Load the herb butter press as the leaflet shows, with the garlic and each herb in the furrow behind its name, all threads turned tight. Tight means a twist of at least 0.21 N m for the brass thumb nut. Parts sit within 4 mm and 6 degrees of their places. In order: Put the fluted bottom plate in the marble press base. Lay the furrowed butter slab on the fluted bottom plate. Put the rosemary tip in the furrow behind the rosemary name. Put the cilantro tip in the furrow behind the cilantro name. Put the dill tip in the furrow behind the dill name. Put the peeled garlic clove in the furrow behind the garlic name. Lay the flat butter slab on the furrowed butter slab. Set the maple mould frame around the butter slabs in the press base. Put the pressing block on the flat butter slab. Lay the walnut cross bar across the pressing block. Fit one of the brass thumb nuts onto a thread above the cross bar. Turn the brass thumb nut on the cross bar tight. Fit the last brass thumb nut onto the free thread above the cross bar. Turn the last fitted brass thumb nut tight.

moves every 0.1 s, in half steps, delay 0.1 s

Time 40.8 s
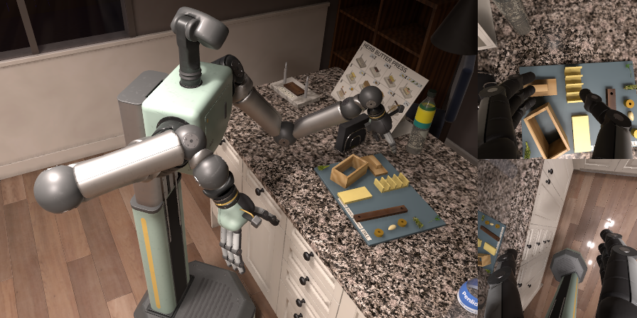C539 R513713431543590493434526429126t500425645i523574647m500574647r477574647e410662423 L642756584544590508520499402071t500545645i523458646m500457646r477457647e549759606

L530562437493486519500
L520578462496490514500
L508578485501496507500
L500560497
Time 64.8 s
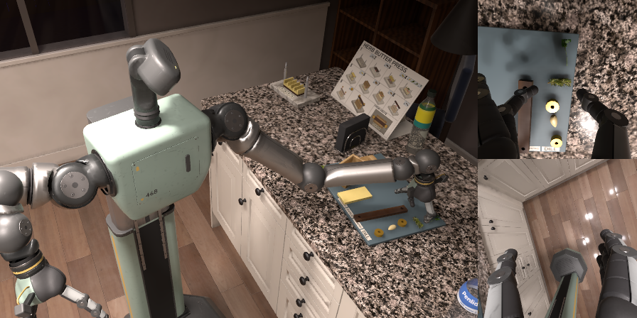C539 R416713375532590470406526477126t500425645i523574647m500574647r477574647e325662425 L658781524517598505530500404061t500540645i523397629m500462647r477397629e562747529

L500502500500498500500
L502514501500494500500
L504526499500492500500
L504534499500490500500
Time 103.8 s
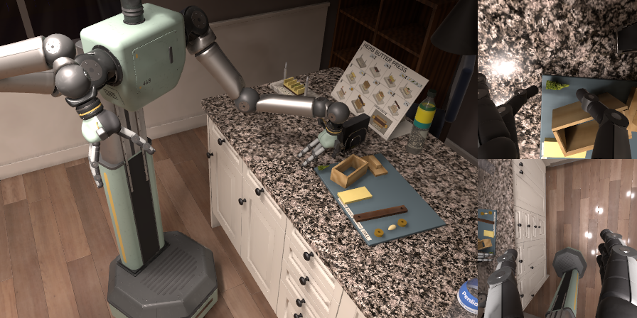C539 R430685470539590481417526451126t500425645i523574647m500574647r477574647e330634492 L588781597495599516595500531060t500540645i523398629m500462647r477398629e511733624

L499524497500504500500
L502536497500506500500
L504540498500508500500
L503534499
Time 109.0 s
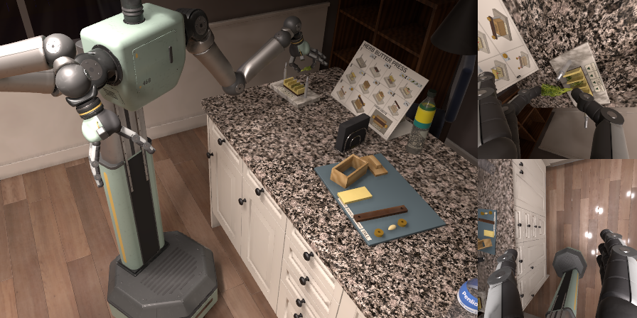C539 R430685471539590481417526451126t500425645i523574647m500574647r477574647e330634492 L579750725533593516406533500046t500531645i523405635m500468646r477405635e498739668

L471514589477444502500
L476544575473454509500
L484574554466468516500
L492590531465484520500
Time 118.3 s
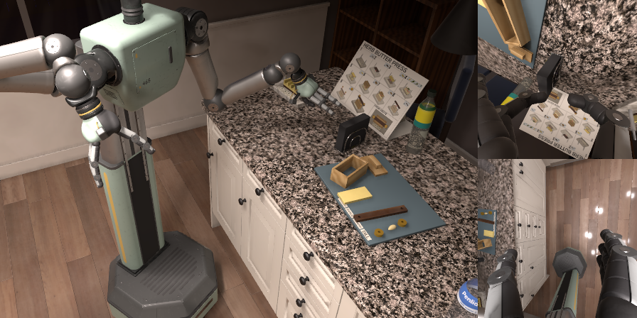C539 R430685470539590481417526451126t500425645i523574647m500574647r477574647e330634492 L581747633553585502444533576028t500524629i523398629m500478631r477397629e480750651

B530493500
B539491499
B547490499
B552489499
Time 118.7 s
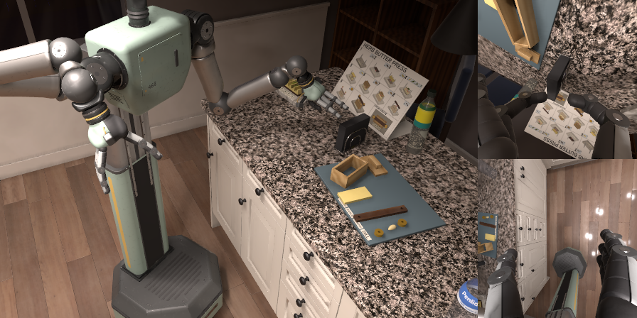C539 R438685462539590480417526451126t500425645i523574647m500574647r477574647e338634483 L589747625554584502444534576028t500524629i523398629m500478631r477397629e488750642

B555488499
B557487499
B556488500
B555488500
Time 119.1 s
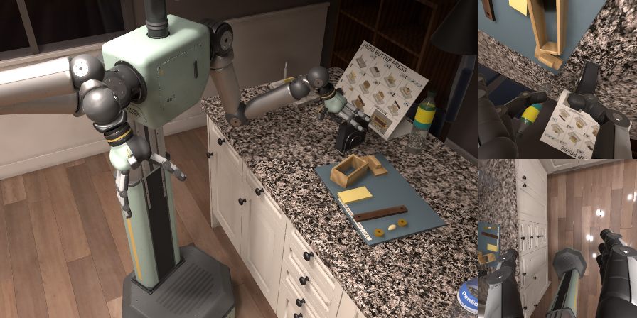C539 R455685443539590481417526451126t500425645i523574647m500574647r477574647e354634465 L606748605553585502444533576028t500524629i523398629m500478631r477397629e504750623

B551489499
B544491499
B537492499
B528494500
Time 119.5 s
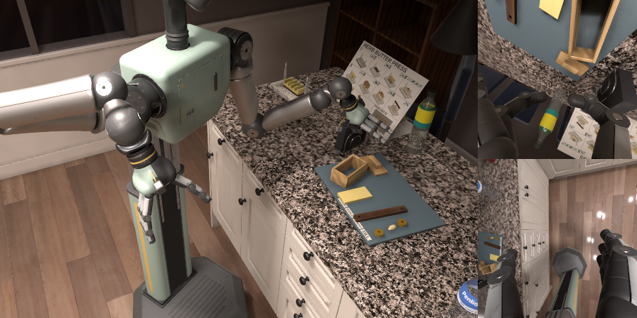C539 R470685425539590481417526451126t500425645i523574647m500574647r477574647e369634448 L622748587553585502444533576028t500524629i523398629m500478631r477397629e520750606

B518496500
B508498500
hold
hold
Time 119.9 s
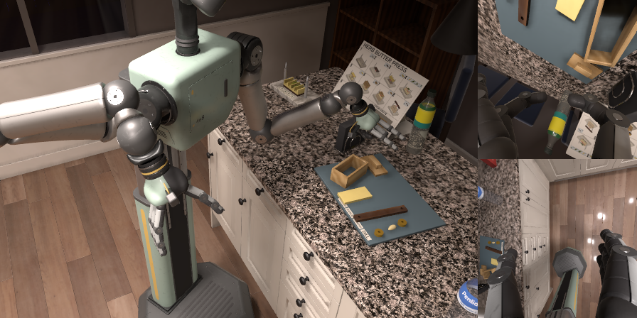C539 R475685419539590481417526451126t500425645i523574647m500574647r477574647e374634442 L627747581553585502444533576028t500524629i523398629m500478631r477397629e525750599

hold
hold
hold
hold
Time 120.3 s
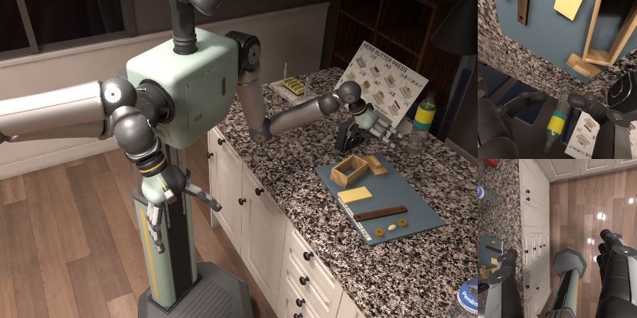C539 R475685420539590480417526451126t500425645i523574647m500574647r477574647e375634442 L627747582553585502444533576028t500524629i523398629m500478631r477397629e526750600

hold
hold
hold
L507502485499502502500
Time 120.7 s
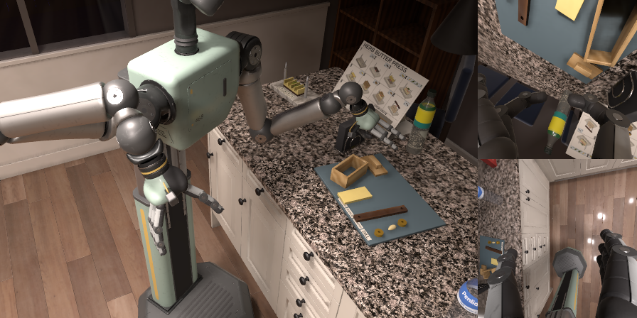C539 R475685419539590481417526451126t500425645i523574647m500574647r477574647e375634442 L627747581553585502444533576028t500524629i523398629m500478631r477397629e526750599

L519508462498504503500
L533514438497508508500
L541520421496510510500
L543522411495510511500
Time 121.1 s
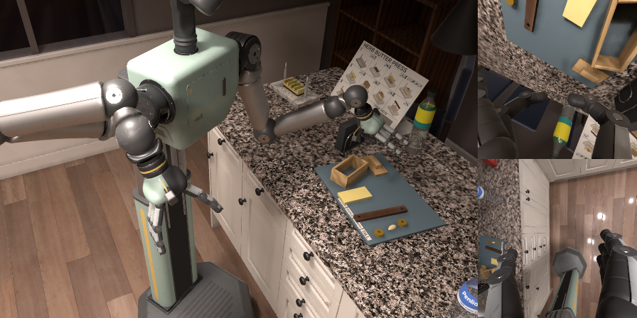C539 R475685419539590480417526451126t500425645i523574647m500574647r477574647e375634441 L631749573551586499446532578028t500524629i523398629m500478631r477397629e531749596

L540524407495512511500
L533530407498512515500
L522540405500512519500
L511550408502512520500
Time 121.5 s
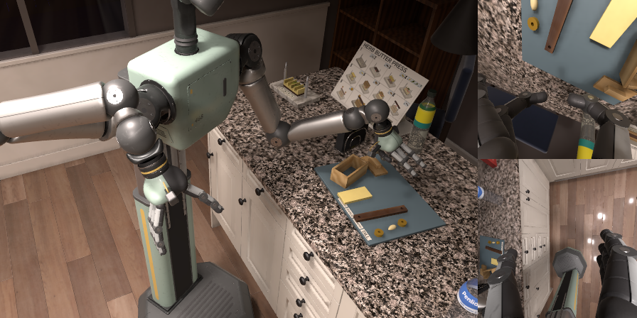C539 R475685419539590481417526451126t500425645i523574647m500574647r477574647e375634442 L640756552541591494449529581028t500524629i523398629m500478631r477397629e542744586

L500558410504512524500
L488564419506512528500
L478570422508512531500
L475570427508510531500
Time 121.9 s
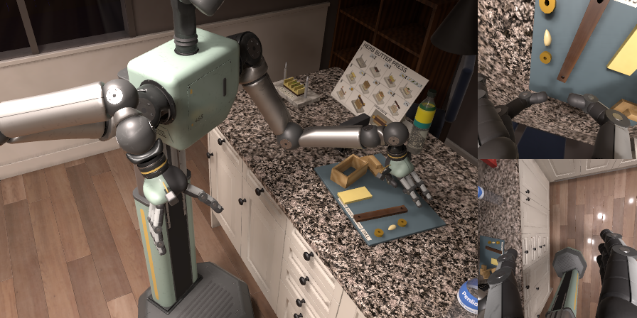C539 R475685419539590480417526451126t500425645i523574647m500574647r477574647e374634442 L640768532523597494453517587028t500524629i523398629m500478631r477397629e550738574

L476566433508510529500
L483554456506506520500
L489538476502504511500
L493520493500502504500
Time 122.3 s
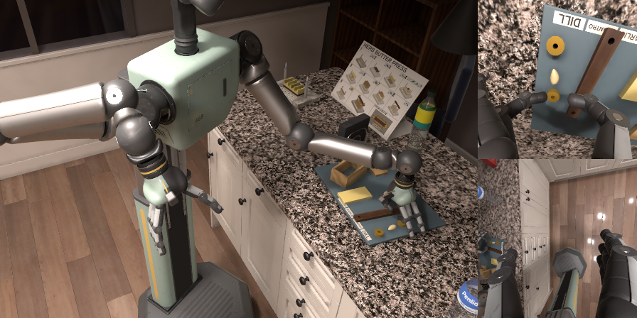C539 R475685419539590481417526451126t500425645i523574647m500574647r477574647e374634442 L635783518502600500457501590028t500524629i523398629m500478631r477397629e556731563

hold
L500498504
hold
L501500503
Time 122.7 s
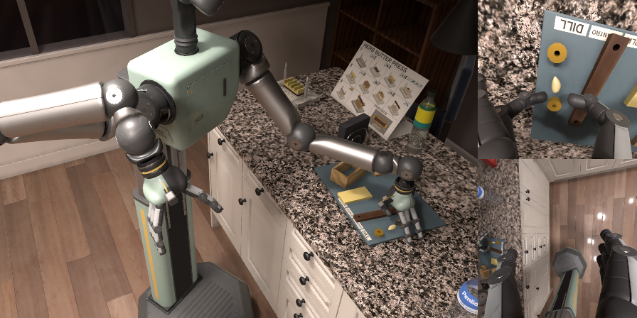C539 R475685419539590480417526451126t500425645i523574647m500574647r477574647e374634442 L634785517500600500458500591028t500524629i523398629m500478631r477397629e556730562

L502510501500498500500
L503522502500496500500
L505534503500494500500
L504540505
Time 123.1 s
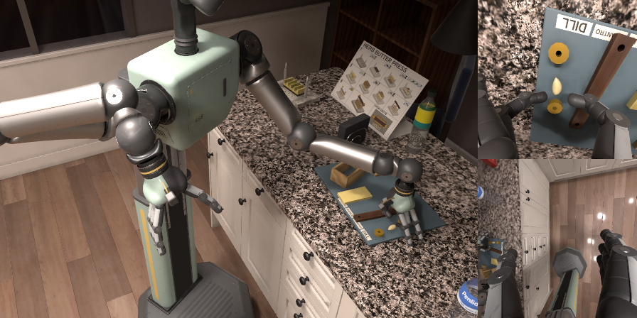C539 R475685419539590481417526451126t500425645i523574647m500574647r477574647e374634442 L635788517500600500456500590028t500524629i523398629m500478631r477397629e557729562

L502534504500498500500
L501522503
L499510502
L498502503
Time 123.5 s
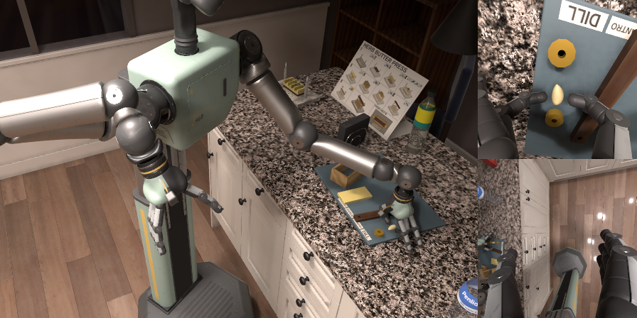C539 R475685419539590481417526451126t500425645i523574647m500574647r477574647e374634442 L635795517500600501454499589028t500524629i523398629m500478631r477397629e558728562

hold
hold
Lm500501500
Lt500496500m500505500
Lt500493500
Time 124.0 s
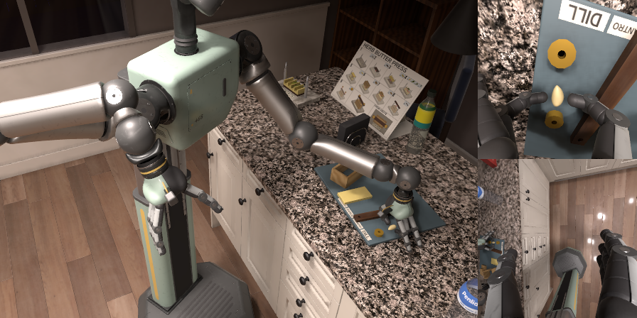C539 R475685419539590481417526451126t500425645i523574647m500574647r477574647e374634442 L635796517500600500454500589027t500524629i523398629m500479630r477397629e558728562

Lt500491500m500505500
Lt500497500m500505500
Lt500498500m500504500
Lt500503500m500501500
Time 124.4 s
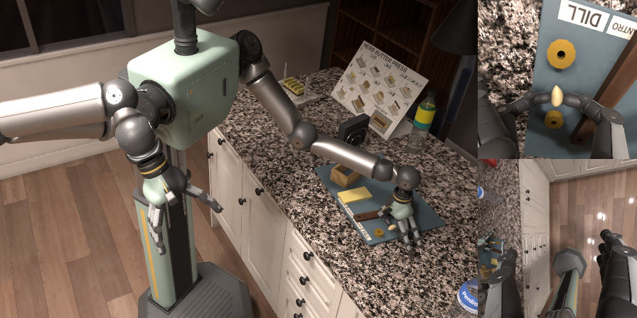C539 R475685419539590481417526451126t500425645i523574647m500574647r477574647e374634442 L635796517500600500454500589015t500517629i523398629m500485630r477397629e558728562

Lt500502499i500502502m500501499r500504503
Li500503503r500506505
Lt500499500i500504503m500502499r500506505
Li500505504m500502500r500505504
